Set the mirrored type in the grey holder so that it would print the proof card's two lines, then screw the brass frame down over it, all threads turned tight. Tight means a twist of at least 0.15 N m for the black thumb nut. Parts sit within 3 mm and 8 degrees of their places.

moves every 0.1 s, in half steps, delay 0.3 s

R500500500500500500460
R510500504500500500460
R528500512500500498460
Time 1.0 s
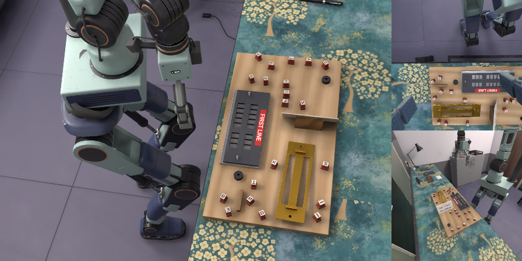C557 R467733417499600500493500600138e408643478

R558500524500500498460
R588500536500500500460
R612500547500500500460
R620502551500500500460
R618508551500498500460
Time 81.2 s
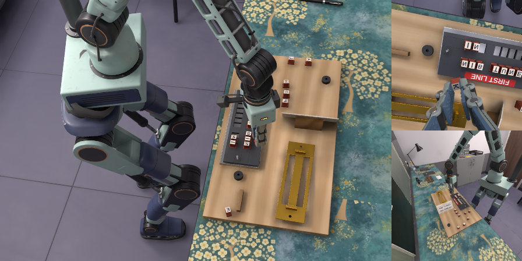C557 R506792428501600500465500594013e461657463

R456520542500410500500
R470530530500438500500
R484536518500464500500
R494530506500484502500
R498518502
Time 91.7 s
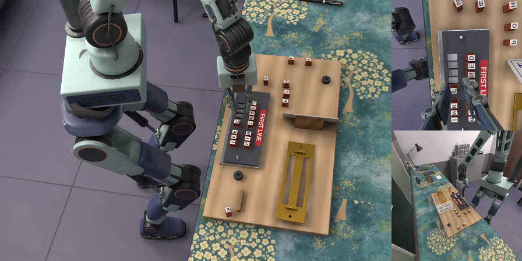C557 R497794455500600500599500512025e457654491

R552524582500392500500
R548540576502402500500
R540552564502418500500
R526548542502444498500
R512534520502472498500
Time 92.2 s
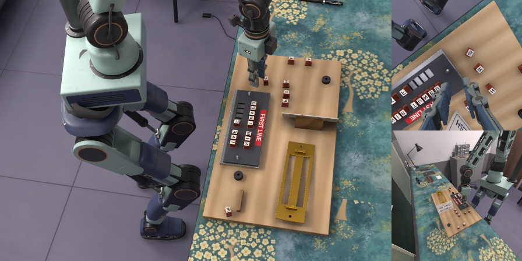C557 R510793477500600499543501590025e458655494

R504518506
hold
R500502500
hold
hold
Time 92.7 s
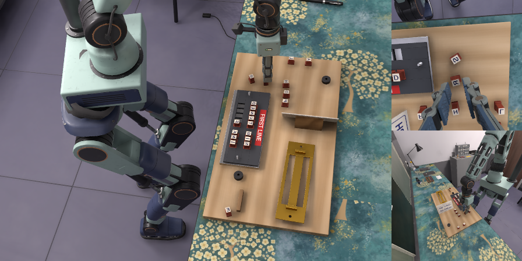C557 R516803487499600500499500600025e467661495

R500506498500498500500
R500514498
R500520498
R500520500
R498512500
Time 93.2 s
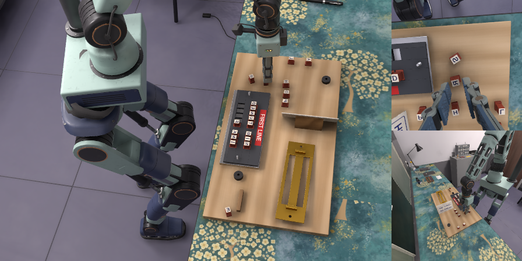C557 R516804487500600500499500600025e468661495

R500504500500500498485
hold
hold
hold
R500498500
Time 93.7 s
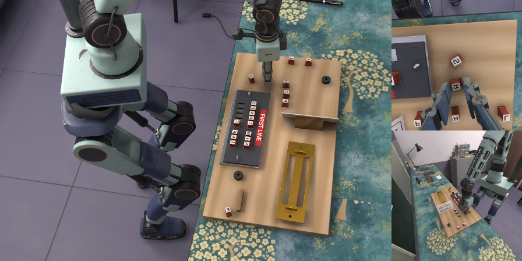C557 R516808487500600500499500600022e470663495

R500488500500500502496
R500476500500500500505e484490510
R500462500500500500500e474482508
R496454496500496500500
R488456482498480500500
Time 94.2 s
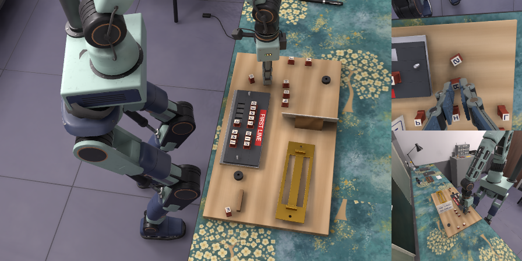C557 R516807487500600500499500600013e470663495

R474466464498458500500
R460482440500430500500
R450494422500410502500
R444500416498400502500
R440502416498398500500
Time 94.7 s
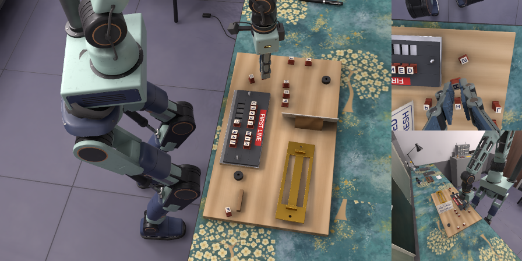C557 R514796483501600500483501599013e461656492

R444504418498400500500
R450508426498412500500
R466518450498438500500
R480526472500464500500
R492522488500486502500
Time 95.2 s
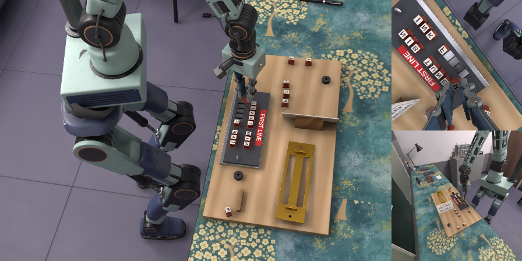C557 R499796462500600500413500549013e453652474

R498514496
R500508500498500500500
hold
R502500500500500500500
hold
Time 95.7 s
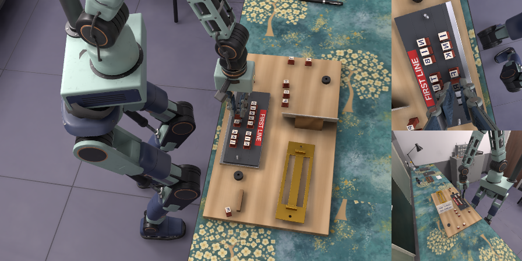C557 R494801454500600500402500519013e455653467

R500500500
hold
R500502500
R500506498
R500510498
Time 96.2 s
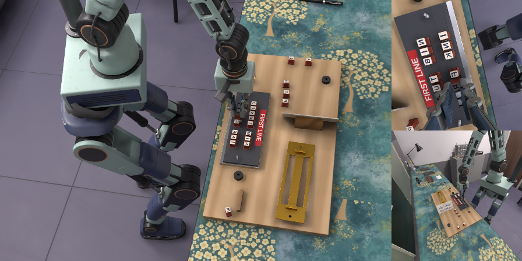C557 R494801454500600500402500519013e455653467

R500512500
R500512500
R500512500500498500500
hold
hold
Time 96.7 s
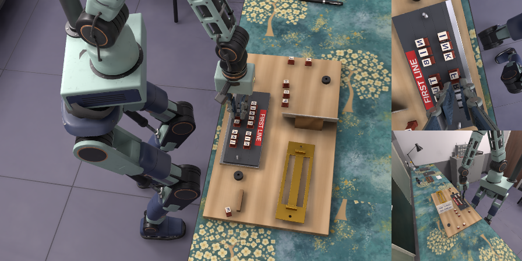C557 R494803454500600500402500519013e457654467

R500500500
hold
R500500500500500500511
hold
hold
hold
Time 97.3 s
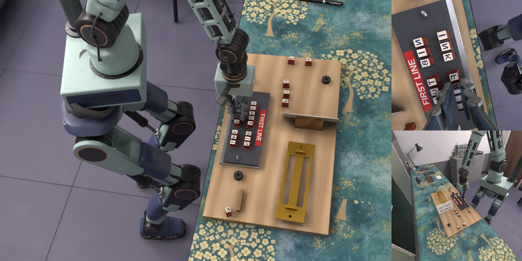C557 R494804454500600500402500518013e458655466

hold
R500494500
R500488500
R500482500
R498482494500504500500
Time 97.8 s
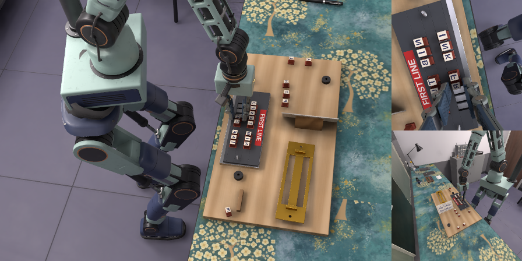C557 R494804454500600500402500518025e458655466

R496486474500514500500
R492494448500524500500
R488498414500540500500
R485500388500552500500
R483500372500560500500e508516456
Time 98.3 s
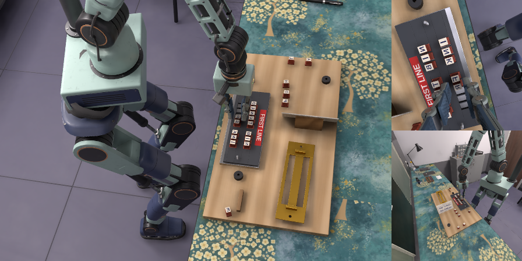C557 R494800450500600500403500525025e455653467

R481500372500560500500
R483500374500560500500
R481500370500562500500
R481502372498562500500
R483504378498558500500
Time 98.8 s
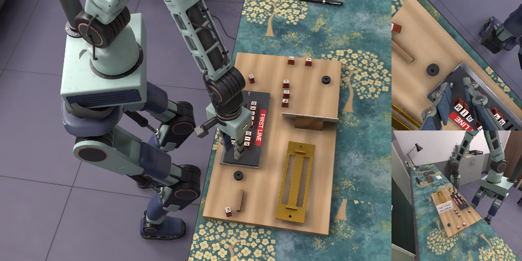C557 R489800420500600501427500569025e455656456

R484508394498550500500
R488512418498538500500
R494512454498522500500
R498508482498510500500
R498504496
